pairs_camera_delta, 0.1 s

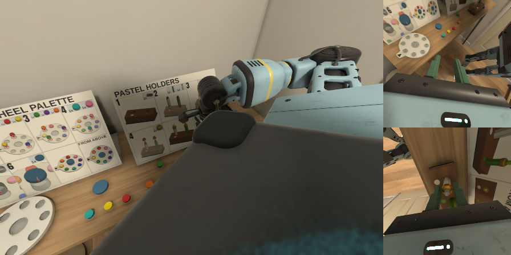R 56 48 564, 0 69 72, -46 -64 62, 31. L -448 297 127, 39 -4 92, 87 34 -36, 34. Base. Head -54 46. Camera 547, 0 -70 -72

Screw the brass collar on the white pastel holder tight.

R: position x=+0 y=+0 z=+0 rotation rx=+0.0 ry=-7.7 rz=-7.9 | L: position x=+0 y=+0 z=+0 | base forward=+0 left=+0 turn_left=+0.0
